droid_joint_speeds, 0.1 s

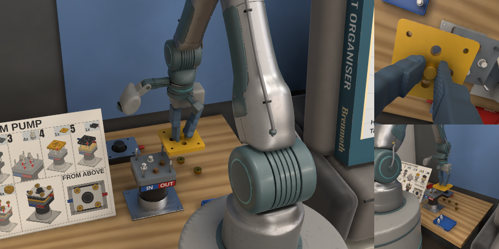R joints -6 30 122 1 27 2, 476 52 221, 0 1 -100, -7 100 1, 17. Torso joints 378. Base. Camera -619 366 1086, 77 -24 -59, -26 -96 5

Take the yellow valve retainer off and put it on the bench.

[0.57, 0.10, -0.15, 0.00, 0.05, -0.57, 0.88, 0.000, 0.000, 0.000, 0.00]
